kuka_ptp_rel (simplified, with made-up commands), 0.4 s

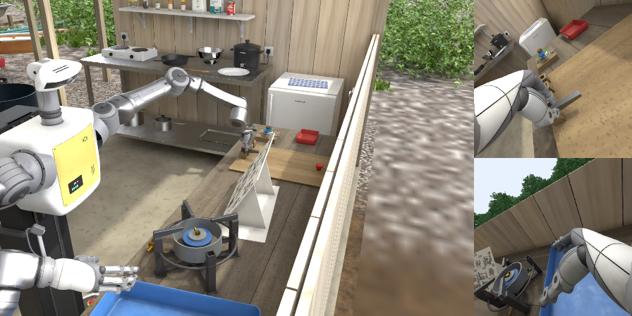R joints -37 76 29 122 -59 30 -154, 436 -355 251, 20 84 -50, 97 -24 0, 104, tips 9 -10 133, 25 113 135, 7 113 135, -11 113 131. L joints 81 87 -118 60 -96 51 -96, 546 776 69, 0 0 -100, -12 -99 0, 0, tips 17 -40 132, 18 -62 133, 7 -49 68, -11 -47 60. Torso joints 714. Base. Camera 882 -1023 933, -19 87 -45, 97 22 3

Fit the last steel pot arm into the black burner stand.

R: PTP_REL {A1 -0.12, A2 -0.29, A3 0.20, A4 0.01, A5 0.07, A6 0.21, A7 -0.20}
R: GRIP(103.5)
L: PTP_REL {A1 2.67, A2 1.98, A3 0.56, A4 1.67, A5 -1.06, A6 2.50, A7 -0.94}
L: SET_thumb({thumb_x 1.0, thumb_y 0.0, thumb_z 0.0})
